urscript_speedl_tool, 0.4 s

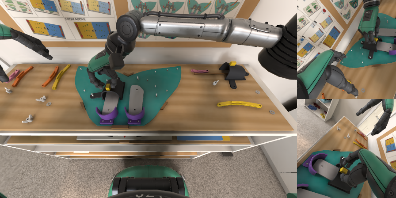R -152 296 271, -5 100 0, -100 -5 4, 25, tips 15 27 124, 24 66 125, 6 66 125, -10 41 62, -21 39 56. L -348 200 258, 0 100 0, -53 0 -85, 96, tips 15 12 123, 21 -106 124, 4 -106 125, -13 -107 122, -28 -104 102. Base. Head 0 43. Camera 391, 0 82 58, 100 0 0

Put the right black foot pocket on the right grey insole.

speedl(in_tool([-0.039, -0.115, -0.068, 0.00, -0.02, 0.32]), a=5) # right
rq_move(173) # right
set_thumb([0.000, -0.010, 0.000]) # right
set_index([0.000, 0.010, 0.000]) # right
set_middle([0.001, 0.008, 0.000]) # right
set_ring([0.000, 0.001, 0.006]) # right
set_little([0.001, 0.000, 0.002]) # right
speedl(in_tool([0.000, 0.000, 0.000, 0.00, 0.00, 0.00]), a=5) # left
rq_move(0) # left
set_thumb([0.000, 0.000, 0.000]) # left
set_index([0.000, 0.000, 0.000]) # left
set_middle([0.000, 0.000, 0.000]) # left
set_ring([0.000, 0.000, 0.000]) # left
set_little([0.000, 0.000, 0.000]) # left
set_base([0.000, 0.000, 0.000])
set_head([0.00, 0.00])
